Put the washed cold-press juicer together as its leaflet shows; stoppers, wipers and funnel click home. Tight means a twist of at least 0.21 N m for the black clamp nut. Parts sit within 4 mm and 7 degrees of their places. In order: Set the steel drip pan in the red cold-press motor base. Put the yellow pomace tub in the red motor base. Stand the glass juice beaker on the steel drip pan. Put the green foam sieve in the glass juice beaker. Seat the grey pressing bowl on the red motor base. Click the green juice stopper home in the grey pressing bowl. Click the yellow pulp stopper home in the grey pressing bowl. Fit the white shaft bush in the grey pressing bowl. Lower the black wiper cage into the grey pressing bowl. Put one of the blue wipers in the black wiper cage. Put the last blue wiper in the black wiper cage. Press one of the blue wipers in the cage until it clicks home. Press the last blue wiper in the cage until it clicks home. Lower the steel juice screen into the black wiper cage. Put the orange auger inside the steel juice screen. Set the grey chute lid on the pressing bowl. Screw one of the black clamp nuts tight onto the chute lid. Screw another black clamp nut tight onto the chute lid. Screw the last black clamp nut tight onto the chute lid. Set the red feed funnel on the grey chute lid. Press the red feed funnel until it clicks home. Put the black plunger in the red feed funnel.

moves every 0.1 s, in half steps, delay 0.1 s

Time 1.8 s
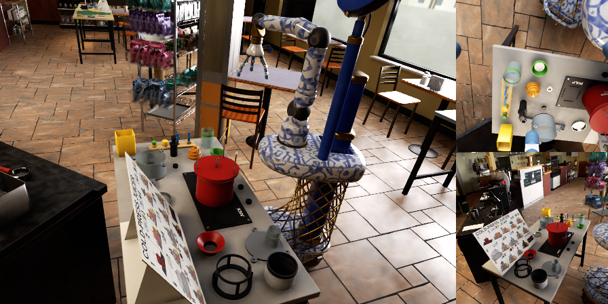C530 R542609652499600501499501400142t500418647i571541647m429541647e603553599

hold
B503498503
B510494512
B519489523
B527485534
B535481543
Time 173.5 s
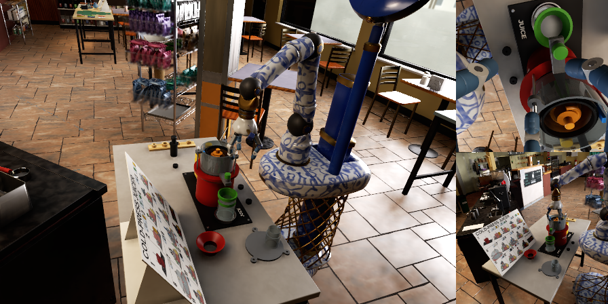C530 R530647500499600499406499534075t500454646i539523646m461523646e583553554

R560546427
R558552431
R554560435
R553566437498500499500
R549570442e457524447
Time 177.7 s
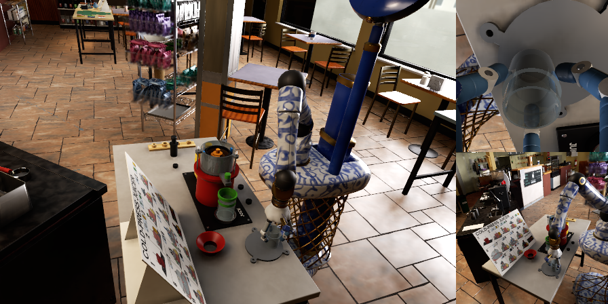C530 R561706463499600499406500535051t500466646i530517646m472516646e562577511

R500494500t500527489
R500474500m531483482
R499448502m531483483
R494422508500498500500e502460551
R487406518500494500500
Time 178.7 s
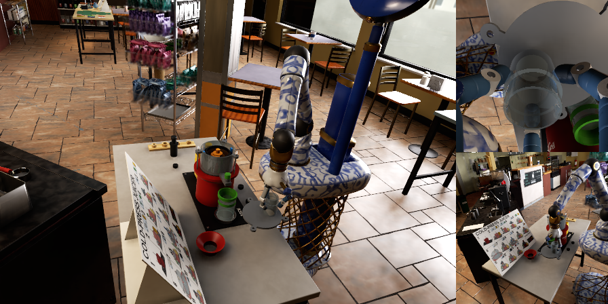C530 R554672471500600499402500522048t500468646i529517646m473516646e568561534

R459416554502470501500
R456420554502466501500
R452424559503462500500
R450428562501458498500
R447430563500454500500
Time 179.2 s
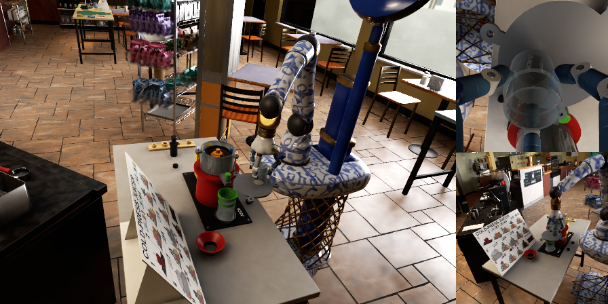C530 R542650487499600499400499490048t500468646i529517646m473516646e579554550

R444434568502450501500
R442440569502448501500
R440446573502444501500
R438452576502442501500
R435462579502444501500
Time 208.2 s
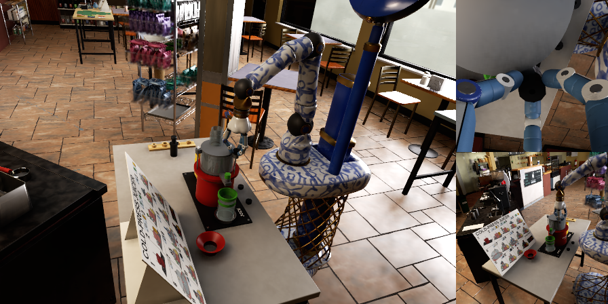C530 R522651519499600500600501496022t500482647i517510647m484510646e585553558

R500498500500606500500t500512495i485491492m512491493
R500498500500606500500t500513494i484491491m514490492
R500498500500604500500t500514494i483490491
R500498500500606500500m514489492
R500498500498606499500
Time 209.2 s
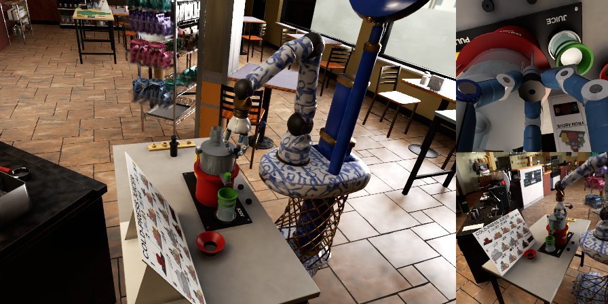C530 R522651519499600500454499411021t500482647i517510646m485510646e585553558

R500498500500606500500
R500498500498606499500
R500498500500606500500
R500498500500606500500m514488491
R500498500499606502500
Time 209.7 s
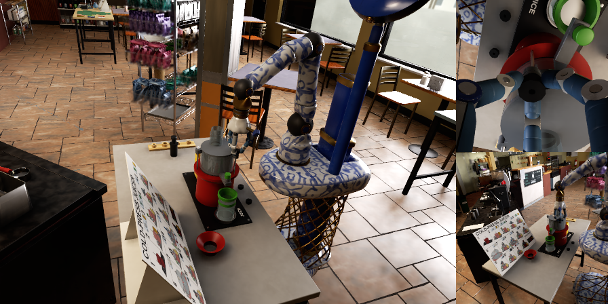C530 R523651519500600500400500503021t500482647i517510646m484510646e585553558

R500498500499606502500
R500498500500608500500
R500498500500608500500
R500498500500606500500
R500498500500604500500
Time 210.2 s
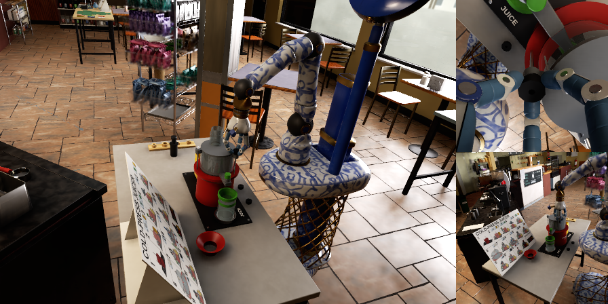C530 R523651519499600500449500586021t500482647i516510646m484509646e585553558

R500498500500606500500
R500498500500606500500
R500498500500606500500
R500498500500606500500
R500498500500600500500
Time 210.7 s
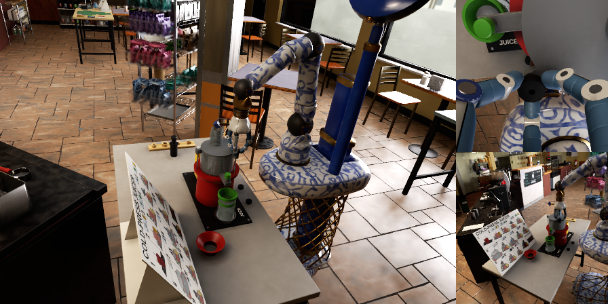C530 R523651519499600499536501593021t500482647i516510646m484509646e585553558

R500498500500562500500
hold
Rt500512495i487492493m511490493
R500498500502500501500t500510495i489493494m509491494
hold
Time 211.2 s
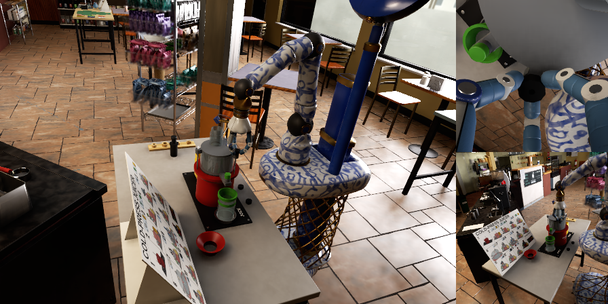C530 R523651519499600499568501573021t500482647i517510646m484509646e585553558

Ri489493495
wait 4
R498496499
hold
hold
R500498500500498500500t500508497i491493495m508492495
R500498500500490500500t500503499i497498499m503497499
R500496500500452500500t500499500i501500500m499500500
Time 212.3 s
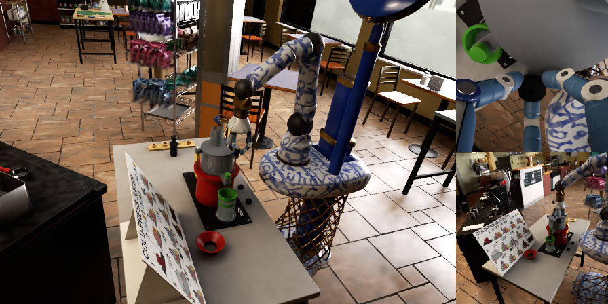C530 R523651519499600500568501574022t500482647i517510647m484509646e585553558

R500496500500414500500t500499500i501501500m499501500
R500498500500396500500t500498500i502500500m499501500
R500500500500392500500t500498500i502501500m499502500
R500500500500394500500t500497500i504502500m497503500
R500500500500394500500m498502499
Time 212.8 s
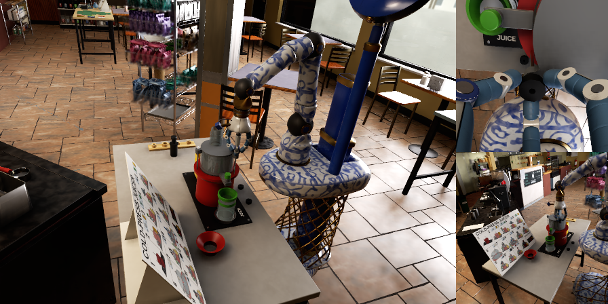C530 R522650519499600500488500599028t500478647i519511647m481511647e585553558

R500500500500394500500
R499500502501392498500t500499500i501500500
R499500502501392498500
R500500500500394500500m500500501
R500500500500394500500
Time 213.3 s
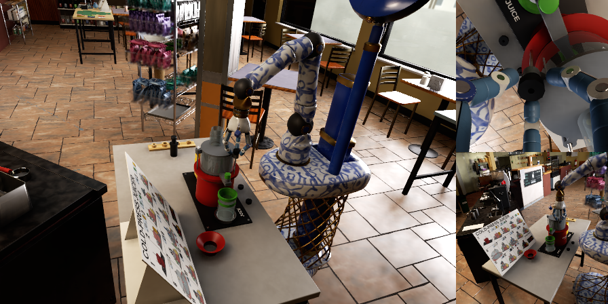C530 R522650519499600500414499551033t500476647i522513647m479512646e585553558

R500500500500392500500
R500500500500392500500
R500498500500394500500
R500498500500394500500
R500500500500394500500
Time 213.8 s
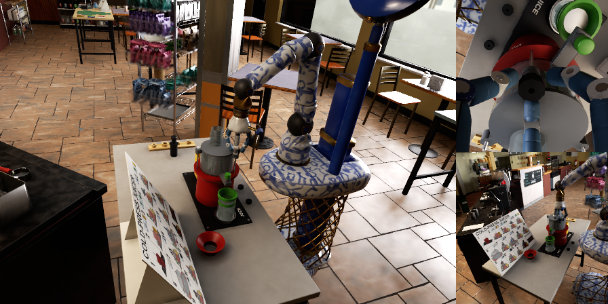C530 R522650519499600499416499445033t500476647i522512647m479512647e585553558

R500500500500392500500
R500500500500392500500
R500500500500394500500
R500500500500394500500
R500500500502392501500
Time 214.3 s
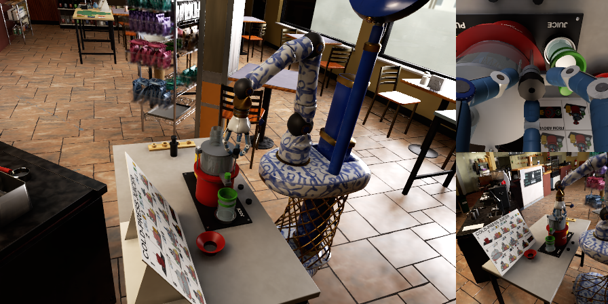C530 R522650519499600499492499400033t500476647i522512647m479512647e585553558

R500500500502392501500
R502498501500394500500
R500498500500394500500
R500500500500392500500
R500500500500394500500
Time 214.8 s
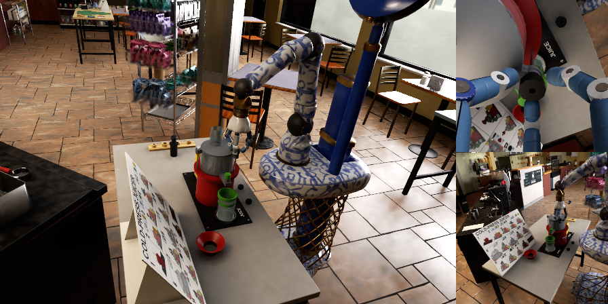C530 R522650519499600500587500450033t500476647i522512647m479512647e585553558

R500500500500392500500
R500500500500400500500
R500500500500438500500
R500498500499478502500
hold
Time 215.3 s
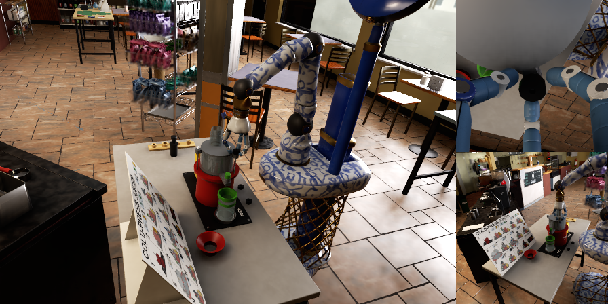C530 R522650519500600500597500525033t500476647i522512647m479512647e585553558

hold
hold
hold
R500502500
hold
hold
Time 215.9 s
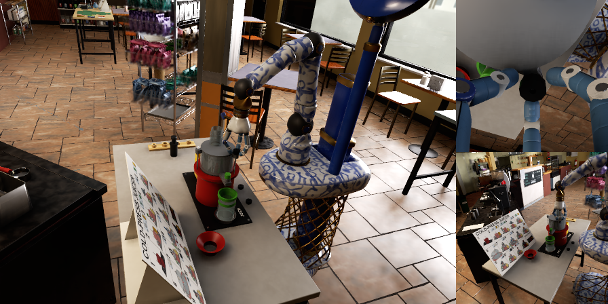C530 R522651518499600499597501526033t500476647i522512647m479512647e585553558

hold
R502500501500502500500t500506500i495497500m505497500
R502500501500504500500
R500500500500504500500t500506500i495497500m505497500
R500500500500506500500t500501499i494497499m505497499
R500500500500508500500t500504498i495497498m504498498
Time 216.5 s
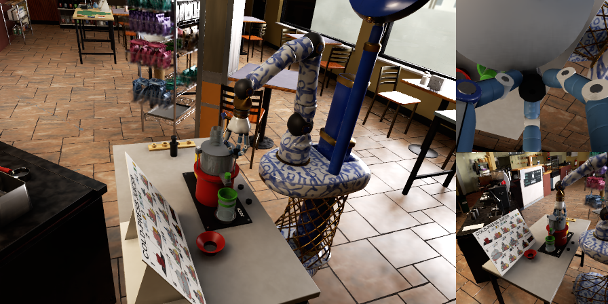C530 R522651519499600499597501523024t500480648i518510648m483510647e585553558

R500500500500514500500t500509496i489494495m510494495
R500500500500550500500t500515494i484491491m515491491
R500498500500586500500t500515493i482491490m517490490
R500498500500602500500
R500498500500606500500m516489491
